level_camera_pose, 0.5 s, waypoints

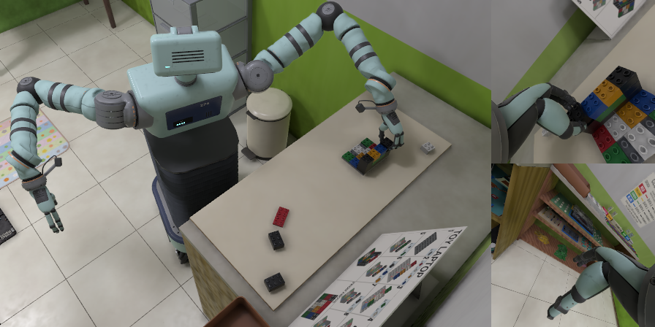R -576 1068 604, 0 100 0, 41 0 -91, 81, tips 13 -10 103, 18 89 104, 3 90 105. L 461 994 833, 0 100 -2, -64 1 77, 25, tips 12 -20 104, 19 -58 105, 5 -58 105. Base. Camera 1892, 0 80 60, 100 0 0
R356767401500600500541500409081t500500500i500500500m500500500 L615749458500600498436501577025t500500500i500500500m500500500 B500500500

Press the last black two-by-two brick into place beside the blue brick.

L615749458500600499436501577010t504467486i498517495m500516494
